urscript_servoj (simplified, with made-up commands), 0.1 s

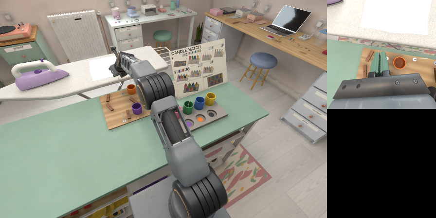R joints -1 52 56 24 30 146, 788 54 191, 68 22 -70, 31 -95 1, 2. Torso joints 461. Base. Head -26 48. Camera 11 132 687, 60 -29 -74, -44 -90 0
servoj([-0.0213, 0.9027, 0.9788, 0.4266, 0.5201, 2.5492])
rq_move(250)
set_torso([0.461])
set_base([0.000, 0.000, 0.0000])
set_head([-0.4546, 0.8381])

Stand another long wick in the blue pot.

servoj([0.0494, 0.7570, 1.2166, 0.5689, 0.4704, 2.3702])
rq_move(255)
set_base([0.000, 0.000, -0.0001])
